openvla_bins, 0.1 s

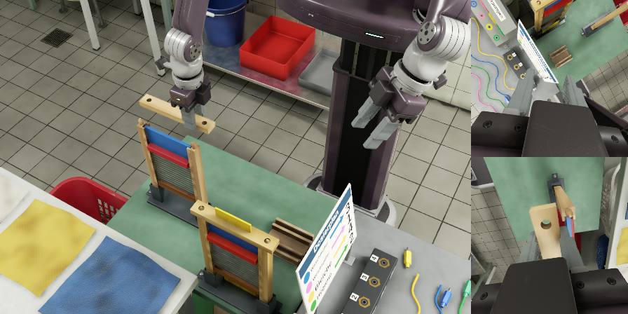R -98 -90 1311, 5 66 75, -51 66 -55, 30. L 246 -47 1020, -39 65 65, -28 -76 59, 43. Base. Camera 1305, -5 -65 -76

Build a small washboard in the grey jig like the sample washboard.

124 135 131 128 128 128 1 128 128 128 128 128 128 117 128 128 128
